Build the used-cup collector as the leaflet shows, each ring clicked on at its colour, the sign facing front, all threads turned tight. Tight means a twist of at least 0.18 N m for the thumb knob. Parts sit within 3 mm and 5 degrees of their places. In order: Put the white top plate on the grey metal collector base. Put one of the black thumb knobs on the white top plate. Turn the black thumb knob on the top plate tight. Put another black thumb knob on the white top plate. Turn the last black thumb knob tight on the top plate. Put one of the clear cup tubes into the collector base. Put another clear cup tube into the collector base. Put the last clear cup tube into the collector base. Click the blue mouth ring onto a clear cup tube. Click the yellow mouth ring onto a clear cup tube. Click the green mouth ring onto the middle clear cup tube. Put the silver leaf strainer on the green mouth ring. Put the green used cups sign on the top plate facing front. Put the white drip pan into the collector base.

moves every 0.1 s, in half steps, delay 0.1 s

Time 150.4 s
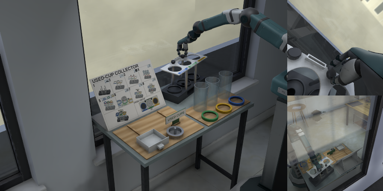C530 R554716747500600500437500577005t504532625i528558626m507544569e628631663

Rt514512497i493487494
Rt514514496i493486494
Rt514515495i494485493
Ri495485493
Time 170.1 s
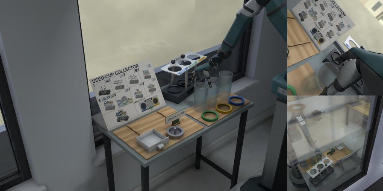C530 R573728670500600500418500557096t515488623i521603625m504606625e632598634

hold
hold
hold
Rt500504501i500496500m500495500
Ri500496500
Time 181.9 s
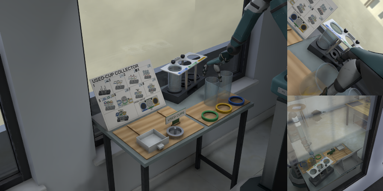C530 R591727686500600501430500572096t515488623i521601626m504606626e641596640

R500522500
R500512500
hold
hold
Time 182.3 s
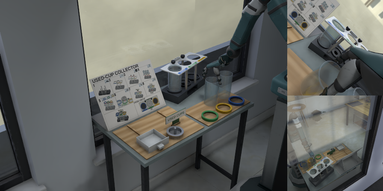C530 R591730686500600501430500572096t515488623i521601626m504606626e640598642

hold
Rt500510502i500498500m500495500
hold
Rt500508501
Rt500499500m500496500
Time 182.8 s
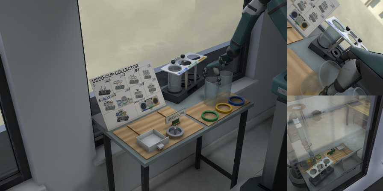C530 R591730686500600501430500572088t515496625i520596627m504602626e640598642

Ri501507498m500496500
Ri501508498m500496500
Rm500495500
Rm500495500
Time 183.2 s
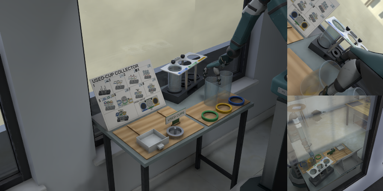C530 R591730686500600501430499572091t515493624i521600626m504597625e640598642

Rm500495500
Rm500495500
Rm500495500
Rm500495500
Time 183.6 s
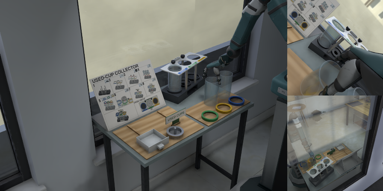C530 R591730686500600501430499572089t515493624i521603625m504591625e640598642

Rm500495500
Rt500503501i500499501m500499500
Rt500510502i500495502m500498500
Rt500517502i499491502m500496499
R500492500t500517502i499491502m500495499
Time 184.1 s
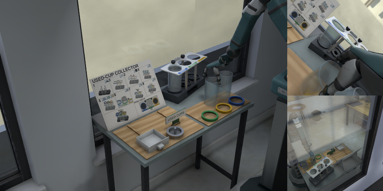C530 R591730686500600501430499572085t515495625i521600626m504589626e640598642

R498478502m500492499
R499456506500502500500t499511501i500496501m501488499
R496434513
R491418520500502500500
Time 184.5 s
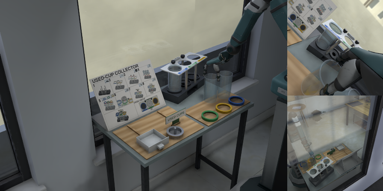C530 R591724687500600500431500572079t516499626i521594627m504591625e642595639

R486408526i500498500
R480404529
R476406530
R472408531
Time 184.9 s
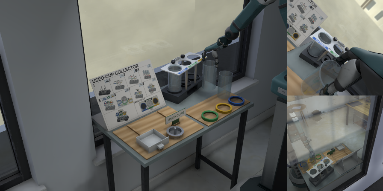C530 R587701694500600501431500573079t516499625i521594627m504591625e652586629

R466410531
R458412533
R453416536500498500500
R448426542
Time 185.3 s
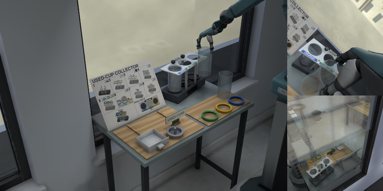C530 R578682701500600500431500572079t516499625i521594627m504591625e654585627

R441436551
R436452558
R433470567502498502500
R436490572502500502500
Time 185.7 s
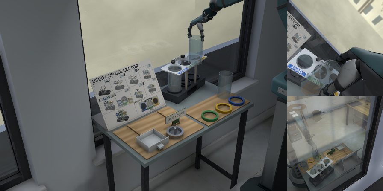C530 R565671714500600500430500572079t516499625i521594627m504591625e646591635

R444508571t498512501i500498501
R459516561502502502500
R474518544502502502500
R488518526
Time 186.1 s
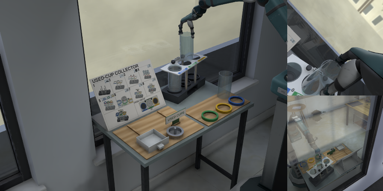C530 R555674727500600501431500572079t515499625i521594628m504591625e637602645

R495520509
R500518500
hold
R502500500
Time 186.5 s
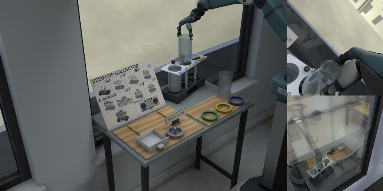C530 R554677728500600501431499572079t515498625i521594628m504591625e636603647

hold
R500500500
hold
R502500500498502500500
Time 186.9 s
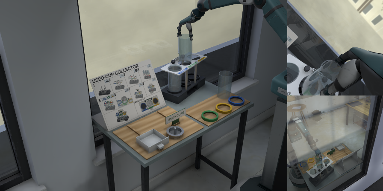C530 R554677728500600501431499572079t515498625i521594628m504591625e636603647

R502502500498504502500
hold
R502502500500502502500
R502502500500502502500
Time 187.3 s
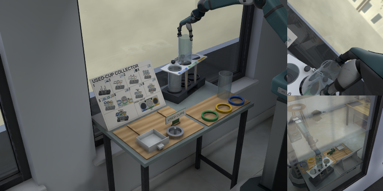C530 R555678728498600500433499574079t515498625i521594628m504591625e636603647

R502502500498504502500
R502502500
R502502500500502502500t500512501
R502502500500502502500
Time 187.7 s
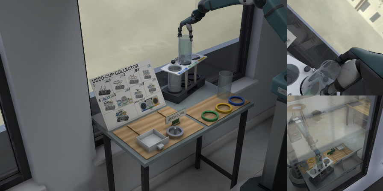C530 R555679728497600500434498575079t515498625i521594628m504591625e636603647

R502502500498504502500
hold
R500502500500502502500
R502504500500502502500
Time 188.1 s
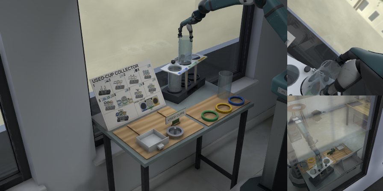C530 R555679728496600499436498577079t515498625i521594628m504591625e637603647

R502508498
R502510500
R500510500
R500508500
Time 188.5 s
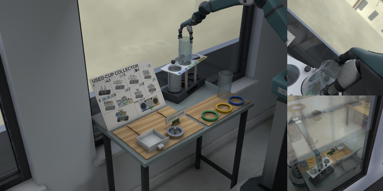C530 R555682728495600499436497577079t515498625i521594628m504591625e636603647

R500506498
hold
hold
R500498500500502500500
hold
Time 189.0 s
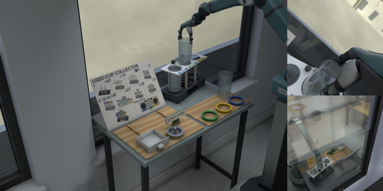C530 R555683728495600499436497577079t515498625i521594628m504591625e636603647

R502498500500500500500
R502506500
R500520500
R500540500t501512501i499498500
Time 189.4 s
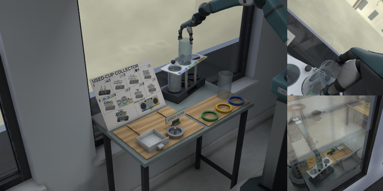C530 R555683728495600499437497577079t515498625i521594628m504591625e636603647

R500560500
R500572500
R500574500
R502572500m500492500
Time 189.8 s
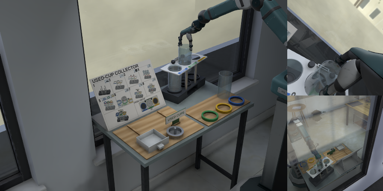C530 R555697728495600499437497577079t516497625i520593628m504589626e633609651

R502564500
R502552500
R500542500
R500532500
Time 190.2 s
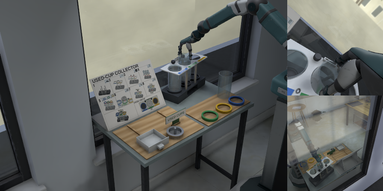C530 R555711728495600499437497577079t516497625i520593628m503589626e630614653

R500522500
R502516500
R502518498t499514502m501492499
R502520500
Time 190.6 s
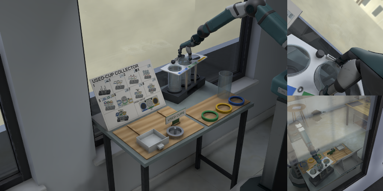C530 R555714728494600500437496577079t516497625i520593628m503589626e630615654

hold
hold
R500500500
R500480500
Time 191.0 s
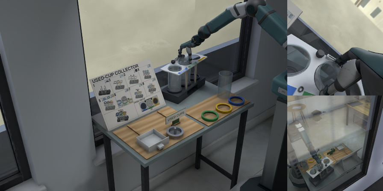C530 R555715728493600501437494577079t516497625i520593628m504589626e630615654

R500456500t498513501i500499500
R502436500
R502430500
R500434500
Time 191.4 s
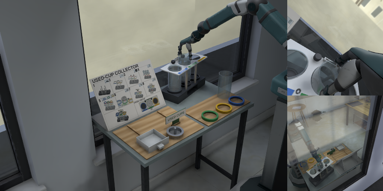C530 R555705728494600499437497577079t514497625i520593628m504589626e632610651

R500434500
R502432498
R502434498
R500438500
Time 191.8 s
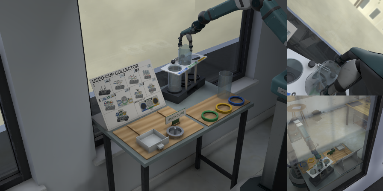C530 R555692728494600499437497577079t514497625i520593628m504590626e635606649

R500446500
R502460498
R500476500t501513502
hold
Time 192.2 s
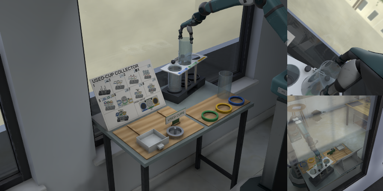C530 R555680728495600499437497577079t514497625i520593628m504590626e637603646

R500500500
hold
hold
R500498500
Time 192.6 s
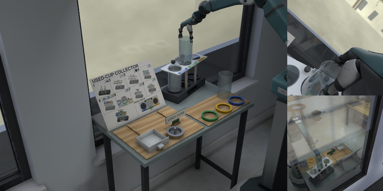C530 R555680728495600499437497577079t515497625i520593628m504589626e637603646

R500498500500502502500
R500500500
R500502500500502502500
R500506500500502502500
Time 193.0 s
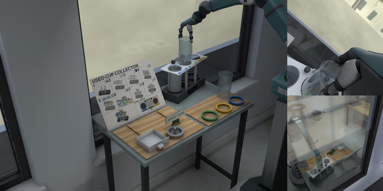C530 R555680728494600499437497578079t515497625i520593628m504589626e637603646

R500508500
R500508500
R500508500
hold
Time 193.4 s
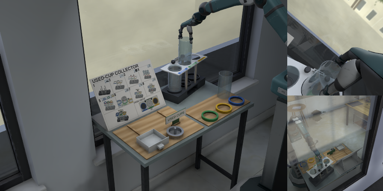C530 R555682728493600499438496578079t515497625i520593628m504589626e637603647

hold
hold
R500514500
R500532500
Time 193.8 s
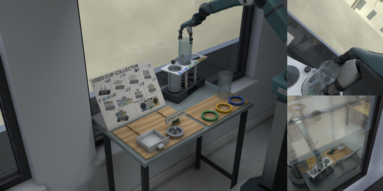C530 R555682728493600499438496578079t515497625i520593628m504589626e637603647

R500552500
R500566500
R502574500
R502574500
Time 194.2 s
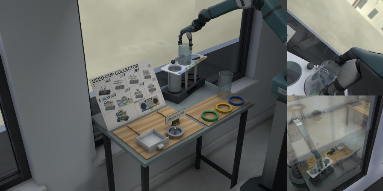C530 R555695728493600499438496578079t515497625i520593628m504589626e634608650

R500566500
R500560500
R500548500
R502536500
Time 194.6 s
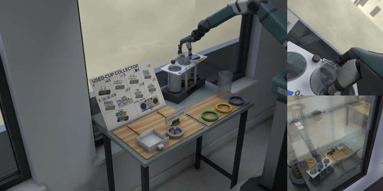C530 R555710728493600499438496578079t515497625i520593628m504589626e631613653

R502526500
R500520500
R500516500
R502518498
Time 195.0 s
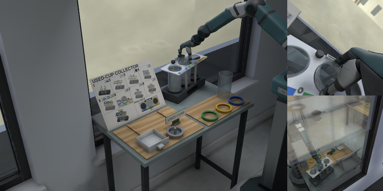C530 R555714729493600500438496578079t515497625i520593628m504589626e630615654

R500518498
hold
hold
R500498500
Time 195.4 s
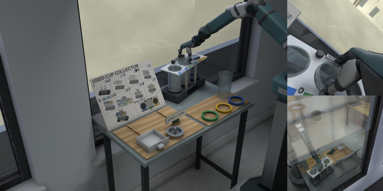C530 R555715728491600501438493578079t515497625i520593628m504589626e630615654

R500480500t499513501i501499500
R500454500
R502434498
R500430500
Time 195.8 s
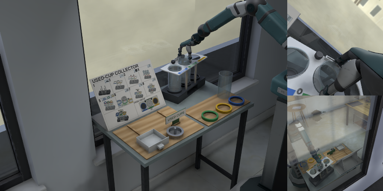C530 R555709728493600500438496578079t515497625i521593628m504589626e632611652

R498434500
R500434500
R500432500
R500432500
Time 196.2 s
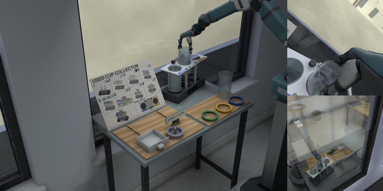C530 R555694728493600499438496578079t515497625i521593628m504589626e635606649

R500438500
R500446500
R500458500
R500478498
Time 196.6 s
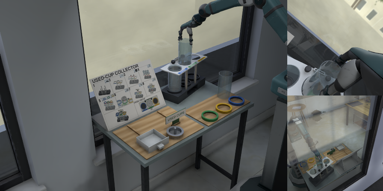C530 R555683728493600499438496578079t515497625i521593628m504589626e637603647

R500494500
R500500500
hold
hold
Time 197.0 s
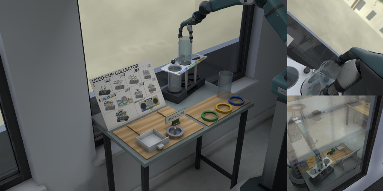C530 R555680728493600499438496578079t515497625i521593628m504589626e637602646

R500498500500502500500
R500498500498502500500
R502502502
R502504502500502502500
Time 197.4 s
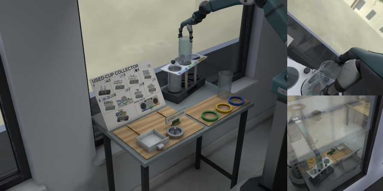C530 R555680728493600499439497579079t515497625i521593628m504589626e637603646

R500506500
R500506500t501513502i499500500
R500508500
R500508500
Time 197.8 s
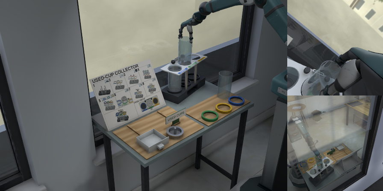C530 R555681729492600499439496579079t515497625i521593628m504589626e637603647

hold
hold
hold
R502514500
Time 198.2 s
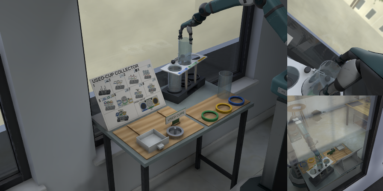C530 R555682729492600499439496579079t516497625i520593628m504590626e637603647

R502532500
R500552500
R500566500
R500574500
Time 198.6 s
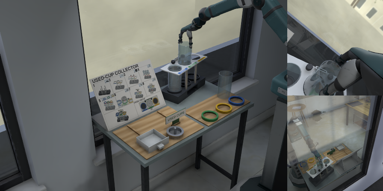C530 R555691729492600499439496579079t516497625i520593628m504590626e635605648

R500574500
R500568500t499513501
R500558500
R500548498
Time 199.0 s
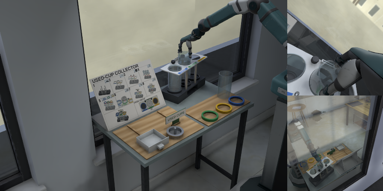C530 R555708729492600499439496579079t516498625i520593628m504590626e631612653

R502538498
R502528500
R500518500
R500514500
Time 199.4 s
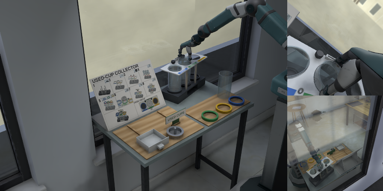C530 R555714729492600499439496579079t516498625i520593628m504590626e630615654

R500518500
R500518500
hold
hold
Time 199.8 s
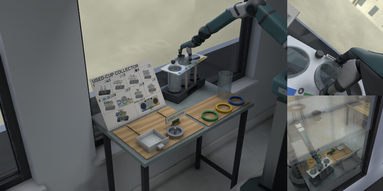C530 R555715728490600501439493579079t516498625i520594628m504590626e630615654

R500498500
R500478500
R498454502t498512501i500498500
R500434500
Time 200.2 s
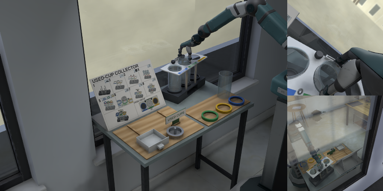C530 R555712729492600499439496579079t515498625i520593628m504590626e630614654

R502430500
R500434500
R500434500
R500434500
